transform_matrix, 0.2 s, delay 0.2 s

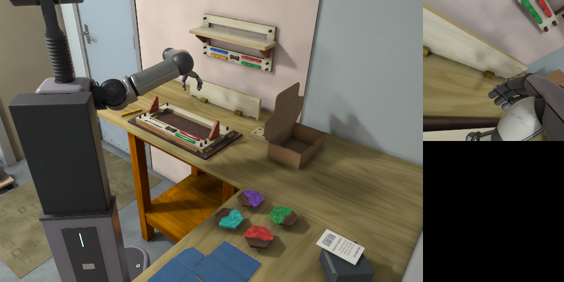R 472 -457 1047, 0 -1 -100, 11 -99 1, 53, tips 13 6 104, 18 72 105, 3 72 105, -11 73 102. Base. Camera -1126 -408 1728, 85 -8 -53, -9 -100 1
matrix: 0.994 0.107 0.003 0.472 0.107 -0.994 -0.011 -0.457 0.002 0.012 -1.000 1.047; gripper: 0.053; thumb: 0.013 0.006 0.104; index: 0.018 0.072 0.105; middle: 0.003 0.072 0.105; ring: -0.011 0.073 0.102
base: 0.000 0.000 0.000

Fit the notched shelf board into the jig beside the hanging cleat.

matrix: 0.994 0.107 0.002 0.472 0.107 -0.994 -0.013 -0.457 0.000 0.013 -1.000 1.047; index: 0.018 0.072 0.106; middle: 0.003 0.072 0.106
base: -0.027 -0.102 -0.002
